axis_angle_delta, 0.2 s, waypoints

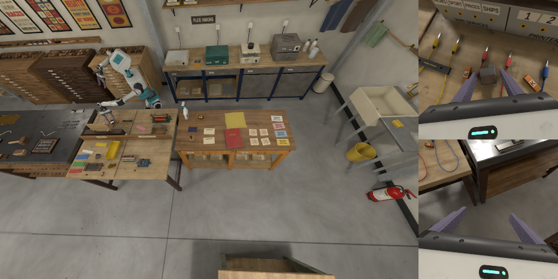R 507 -296 182, 47 22 -86, 42 -91 0, 128. L 597 312 26, 7 51 -86, 99 -14 0, 68. Base. Camera 9 2146 1601, -22 -45 -86, -85 53 -6

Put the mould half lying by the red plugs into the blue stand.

right position: 0.1 0.1 0.1
left position: 0.0 0.0 0.1; rotation: -0.86 0.49 -0.16 0.5; gripper: 3.2
base: 0.0 0.0 0.0
